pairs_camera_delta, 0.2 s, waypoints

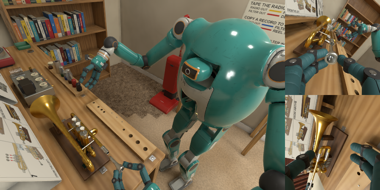R -274 -58 733, -48 86 -17, 5 22 97, 67, tips 0 -42 145, 12 42 147, -12 42 147. L -62 237 482, -67 -46 58, 65 -74 18, 16, tips 0 17 145, 12 -17 146, -12 -15 146. Base. Camera 1397, 6 -77 -63

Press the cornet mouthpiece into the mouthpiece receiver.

R: position x=+0 y=+1 z=+0 grip=+1 thumb thumb_x=+0 thumb_y=+0 thumb_z=+0 index index_x=+0 index_y=+0 index_z=+0 middle middle_x=+0 middle_y=+0 middle_z=+0 | L: position x=-6 y=-5 z=+6 rotation rx=+0.4 ry=+0.1 rz=+0.6 grip=-15 thumb thumb_x=+0 thumb_y=-25 thumb_z=-13 index index_x=+0 index_y=+18 index_z=-8 middle middle_x=+0 middle_y=+20 middle_z=-9 | base forward=+0 left=+0 turn_left=+0.0
